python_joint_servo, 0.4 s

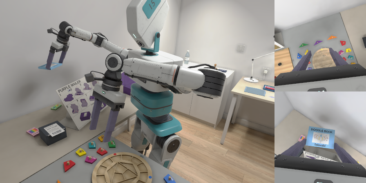R joints 123 58 -99 91 -97 100 -111, 534 -418 402, 33 -28 -90, -65 -76 0, 125. L joints 134 61 -116 112 -82 86 -118, 468 317 331, 30 8 -95, 25 -97 0, 81. Torso joints 393. Base. Camera 620 847 734, -45 -80 -40, -88 48 4
right.servo_j([2.145, 1.006, -1.729, 1.590, -1.696, 1.750, -1.940])
right.gripper.move(0.125)
left.servo_j([2.332, 1.068, -2.027, 1.959, -1.439, 1.504, -2.068])
left.gripper.move(0.081)
torso.move(0.393)
base.move(0.000, 0.000, 0.000)

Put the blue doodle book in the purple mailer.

right.servo_j([2.146, 1.005, -1.729, 1.591, -1.696, 1.752, -1.939])
right.gripper.move(0.122)
left.servo_j([2.333, 1.071, -2.026, 1.963, -1.441, 1.503, -2.067])
base.move(0.000, 0.000, -0.256)
